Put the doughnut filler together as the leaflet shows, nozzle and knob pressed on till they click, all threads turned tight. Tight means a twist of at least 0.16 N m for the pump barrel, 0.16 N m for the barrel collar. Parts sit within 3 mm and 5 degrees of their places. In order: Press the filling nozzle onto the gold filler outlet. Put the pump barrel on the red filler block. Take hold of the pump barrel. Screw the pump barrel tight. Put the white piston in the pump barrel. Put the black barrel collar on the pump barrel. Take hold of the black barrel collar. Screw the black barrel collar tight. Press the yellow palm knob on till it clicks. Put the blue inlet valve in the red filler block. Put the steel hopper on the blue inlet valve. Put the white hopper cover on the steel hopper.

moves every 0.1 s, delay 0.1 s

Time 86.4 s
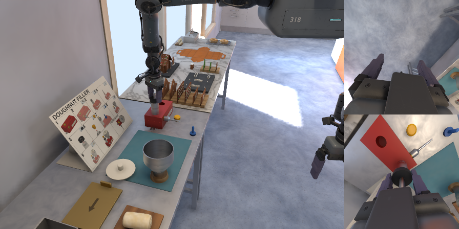C533 R480669546500600500552500415053e481537504 L620643385500600500400500505094e672606455

R497500501501555501500
R496500501501555501500
R496500502500555501500
R496500502501555501500
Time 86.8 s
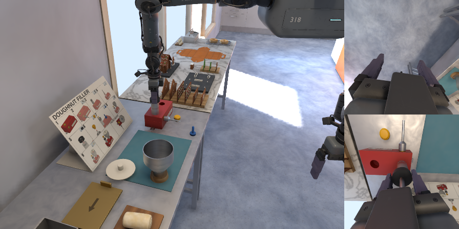C533 R480669545501600500462500408053e481537504 L620643384500600500400500505094e672606455

R496500503501555501500
R497500503501555501500
R497500503501555500500
R497500504501555500500
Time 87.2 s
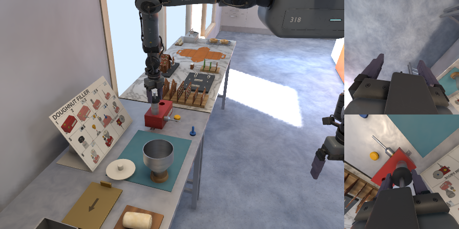C533 R480669545500600499406500467053e481537504 L620643384500600500400500505094e672606455

R498499504501555500500
R498499504502555500500
R498499504502555500500
R499499504501555500500
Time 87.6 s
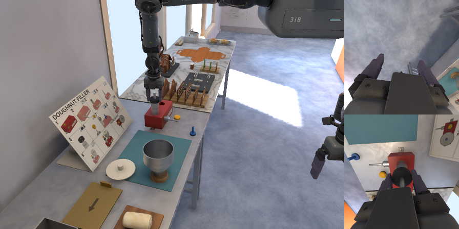C533 R479669545500600500407500538053e481537503 L620643384500600500400500505094e672606455

R499499504501555500500
R500499504501555500500
R500499504500551500510
R500499503500532500509
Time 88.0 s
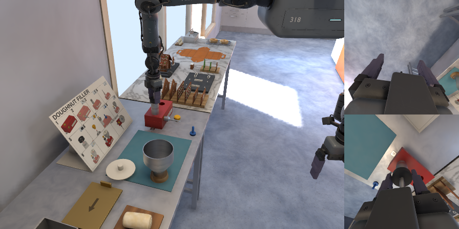C533 R479669545500600500469500595053e481537504 L620643384500600500400500505094e672606455

hold
hold
R501500500500496500500
R501500500500477500500
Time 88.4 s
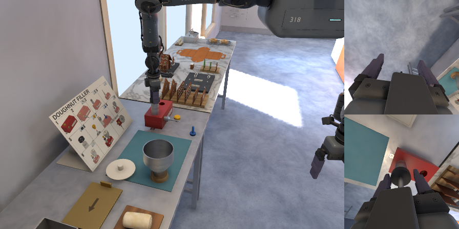C533 R479669546500600500471500596063e481537504 L620643385500600500400500505094e672606455

R500500500500456499500
R499500500500447499500
R500500500500445500500
R500500500500445500500
